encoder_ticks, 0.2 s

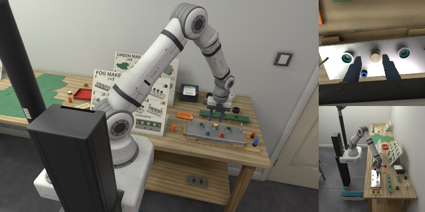R joints 46 40 104 0 36 -46, 428 -386 92, 0 0 -100, -1 -100 0, 41. Torso joints 588. Base. Camera -433 -248 734, 81 15 -57, 20 -98 3
2575,2499,3234,2047,2458,1526,41,588,0,0,2048

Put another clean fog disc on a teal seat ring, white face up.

2521,2462,3241,2048,2488,1602,44,588,0,0,2048
